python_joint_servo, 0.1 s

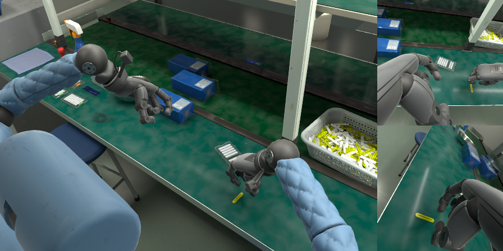R joints 95 14 -79 72 92 -60 -23, 636 36 38, 0 0 -100, 24 97 0, 6, tips 18 30 107, 25 62 108, 6 44 74, -13 41 66. L joints 116 67 -74 113 101 -76 82, 545 232 242, -14 -67 -73, -90 -23 37, 29, tips 17 -15 108, 27 -77 109, 6 -44 75, -13 -40 67. Torso joints 172. Camera 95 -333 807, 54 55 -64, 67 -74 -9
right.servo_j([1.661, 0.247, -1.373, 1.253, 1.601, -1.055, -0.397])
right.gripper.move(0.006)
right.move_thumb(0.018, 0.030, 0.107)
right.move_index(0.025, 0.062, 0.108)
right.move_middle(0.006, 0.044, 0.074)
right.move_ring(-0.013, 0.041, 0.066)
left.servo_j([2.028, 1.169, -1.297, 1.968, 1.756, -1.329, 1.436])
left.gripper.move(0.029)
left.move_thumb(0.017, -0.015, 0.108)
left.move_index(0.027, -0.077, 0.109)
left.move_middle(0.006, -0.044, 0.075)
left.move_ring(-0.013, -0.040, 0.067)
torso.move(0.172)

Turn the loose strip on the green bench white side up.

right.servo_j([1.649, 0.236, -1.363, 1.226, 1.622, -1.066, -0.464])
right.gripper.move(0.008)
right.move_thumb(0.018, 0.029, 0.108)
right.move_index(0.026, 0.064, 0.109)
right.move_ring(-0.013, 0.040, 0.067)
left.servo_j([2.019, 1.168, -1.298, 1.969, 1.760, -1.314, 1.461])
left.move_thumb(0.018, -0.015, 0.108)
left.move_index(0.027, -0.077, 0.108)
left.move_ring(-0.013, -0.041, 0.066)
